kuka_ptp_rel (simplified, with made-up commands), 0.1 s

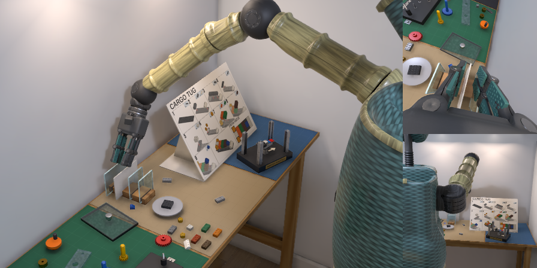R joints 113 6 13 67 31 -53 -113, 926 -52 141, -3 62 -78, 100 4 0, 26. Torso joints 703. Base. Camera -68 1049 1116, 45 -73 -52, -85 -53 0

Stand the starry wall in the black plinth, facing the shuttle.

PTP_REL {A1 -0.65, A2 -0.03, A3 0.22, A4 -0.23, A5 -0.05, A6 0.41, A7 -0.19}
